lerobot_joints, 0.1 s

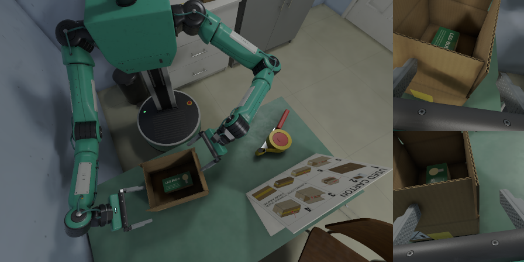R joints 58 8 -16 52 -104 98 -74, 761 -84 945, -8 83 -55, 100 10 0, 110. L joints 55 51 -57 103 -76 51 -41, 621 143 944, 21 -80 -56, -97 -26 0, 110. Torso joints 597. Base. Camera 831 119 1658, -41 6 -91, 21 98 -3
{"right_j1.pos": 58.3, "right_j2.pos": 7.9, "right_j3.pos": -15.6, "right_j4.pos": 52.3, "right_j5.pos": -104.1, "right_j6.pos": 98.0, "right_j7.pos": -73.8, "right_grip.pos": 100, "left_j1.pos": 55.2, "left_j2.pos": 51.0, "left_j3.pos": -57.2, "left_j4.pos": 102.5, "left_j5.pos": -76.5, "left_j6.pos": 51.5, "left_j7.pos": -40.8, "left_grip.pos": 100, "t1.pos": 597.4, "forward.pos": 0.0, "left.pos": 0.0, "turn_left.pos": 0.0}

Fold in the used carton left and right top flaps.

{"right_j1.pos": 57.2, "right_j2.pos": 5.5, "right_j3.pos": -15.1, "right_j4.pos": 52.5, "right_j5.pos": -106.3, "right_j6.pos": 96.6, "right_j7.pos": -73.7, "right_grip.pos": 100, "left_j1.pos": 55.8, "left_j2.pos": 48.4, "left_j3.pos": -59.5, "left_j4.pos": 102.0, "left_j5.pos": -77.9, "left_j6.pos": 48.7, "left_j7.pos": -35.7, "left_grip.pos": 100, "t1.pos": 597.2, "forward.pos": 0.1, "left.pos": 0.1, "turn_left.pos": 0.0}
